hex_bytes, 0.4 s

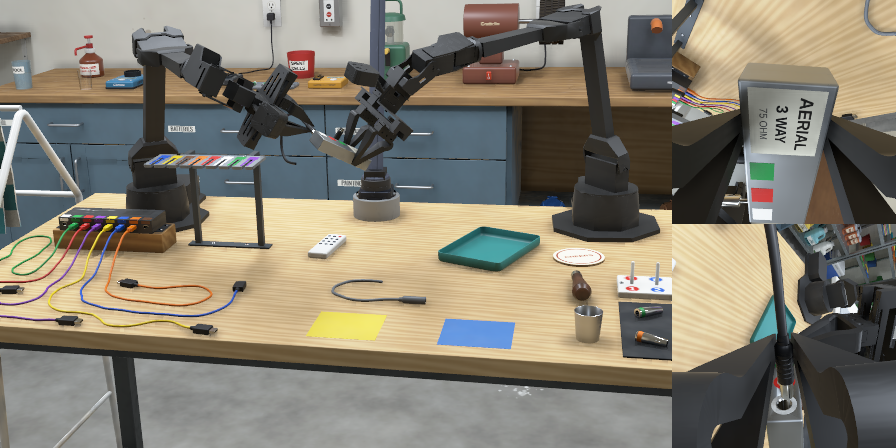R -64 359 1713, 74 50 44, 55 -83 2, 9. L 11 407 1693, -66 75 -9, 40 24 -89, 39. Camera 627, -1 30 95, 100 4 0

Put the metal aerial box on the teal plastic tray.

8047E880E7EA7FB7F6F1F802806800800800800795
